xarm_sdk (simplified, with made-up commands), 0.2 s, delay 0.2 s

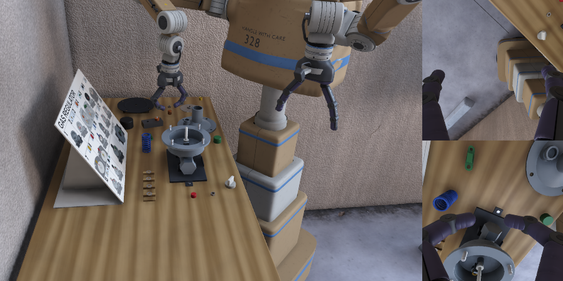R 331 -233 141, -4 -4 -100, -94 33 2, 34, tips 0 -29 130, 0 21 131. L 398 295 320, 0 0 -100, 0 -100 0, 126, tips 0 75 146, 0 -74 147. Base. Camera 1215 617 714, -70 -52 -49, -62 78 5
right.set_servo_cartesian([330.5, -232.7, 140.5, 178.6, -2.9, -109.2])
right.set_gripper_position(227)
right.move_thumb(0.0, -29.0, 130.4)
right.move_index(0.0, 21.3, 130.8)
left.set_servo_cartesian([397.9, 294.7, 319.9, 180.0, 0.1, 0.0])
left.set_gripper_position(850)
left.move_thumb(0.0, 74.6, 146.0)
left.move_index(0.0, -74.0, 146.6)
base.move(0.0, 0.0, 0.0)

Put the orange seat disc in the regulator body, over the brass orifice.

right.set_servo_cartesian([304.7, -286.0, 119.5, 178.9, -4.2, -112.1])
right.set_gripper_position(159)
right.move_thumb(0.0, -22.5, 129.9)
right.move_index(0.0, 17.2, 129.7)
left.set_servo_cartesian([397.9, 294.1, 320.1, 180.1, 0.1, 0.0])
base.move(0.0, -0.2, 0.0)
